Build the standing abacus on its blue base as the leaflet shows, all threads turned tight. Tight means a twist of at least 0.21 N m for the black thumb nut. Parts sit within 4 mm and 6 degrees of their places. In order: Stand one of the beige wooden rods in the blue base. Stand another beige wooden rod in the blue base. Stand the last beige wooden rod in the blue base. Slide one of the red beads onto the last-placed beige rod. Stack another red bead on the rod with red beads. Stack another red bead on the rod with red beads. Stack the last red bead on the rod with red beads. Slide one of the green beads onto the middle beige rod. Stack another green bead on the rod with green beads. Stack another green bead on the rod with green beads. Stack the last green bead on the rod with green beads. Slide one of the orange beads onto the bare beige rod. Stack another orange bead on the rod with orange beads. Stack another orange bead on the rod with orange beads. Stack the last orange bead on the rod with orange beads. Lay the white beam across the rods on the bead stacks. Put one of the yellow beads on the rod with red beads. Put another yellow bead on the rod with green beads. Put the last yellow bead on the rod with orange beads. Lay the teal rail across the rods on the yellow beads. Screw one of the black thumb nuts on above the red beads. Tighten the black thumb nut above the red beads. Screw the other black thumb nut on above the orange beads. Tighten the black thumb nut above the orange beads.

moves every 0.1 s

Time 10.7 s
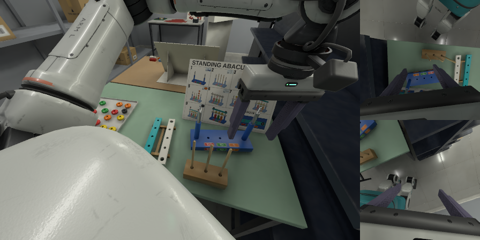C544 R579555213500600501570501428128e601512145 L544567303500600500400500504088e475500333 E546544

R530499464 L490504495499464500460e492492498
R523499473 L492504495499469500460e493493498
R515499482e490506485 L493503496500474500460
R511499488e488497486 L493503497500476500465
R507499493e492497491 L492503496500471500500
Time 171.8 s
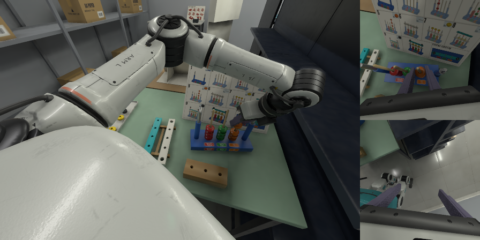C544 R591554199500600500570500428128e595522132 L555596342491587549598501518033e492520333 E546544

L500524499500500500510
L500512500500500500507
L500503500
hold
hold
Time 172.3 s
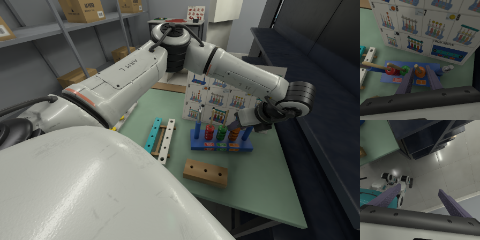C544 R591554199500600500570500428128e595522133 L555601342491587549598500518040e493524334 E546544

hold
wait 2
L500481500
L500461500
L500450500
L499448501
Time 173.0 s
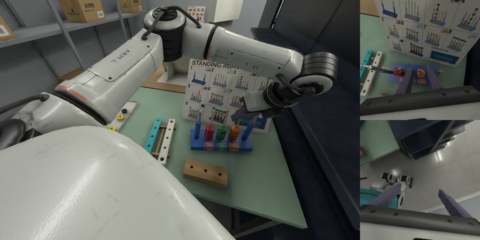C544 R591554199500600500570500428128e595522133 L556587342491587549598500517040e491517333 E546544

L493450504e489474497
L485456507500500500504e481476501
L471470512496502500500
L458486517491505501500
L452497520490505501500
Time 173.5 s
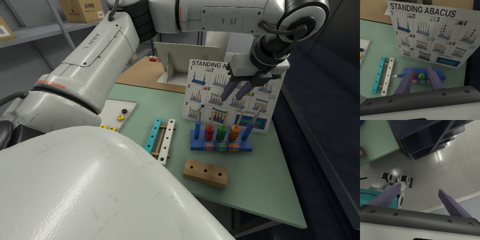C544 R591555199500600500570500428128e595522132 L541567348493591542599501512044e475509337 E546544

L452501520491505501500
L452506517491505501500
L451511513491504501500
L451518507490504501500
L454525501490505501500
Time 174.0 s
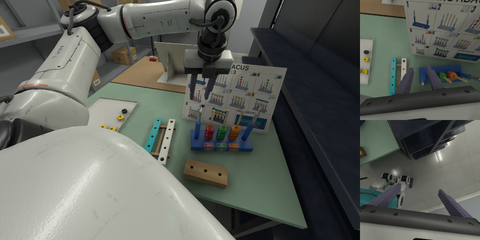C544 R591555199500600500570500428128e595522132 L517572355496596527600503504044e445517343 E546544

L459531494491505501500
L463535488491505500500
L466539484491505500500
L469540482491505500500
L470540481491505499500
